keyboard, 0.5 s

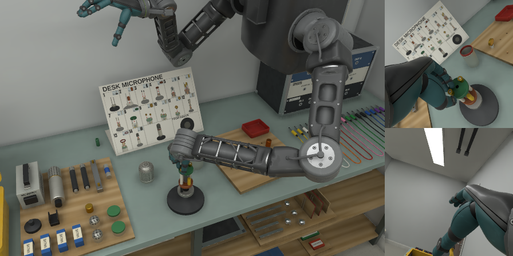R -251 380 926, -57 57 -59, -59 -79 -19, 96, tips 15 -12 123, 21 106 124, 4 106 125, -13 107 122. L -20 824 825, -1 100 -1, 25 -1 -97, 18, tips 15 -30 124, 24 -63 126, 6 -63 125, -10 -41 66. Base. Camera 1009, 1 62 78, 100 -2 0

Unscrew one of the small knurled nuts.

L> a2 r1 w1 e58
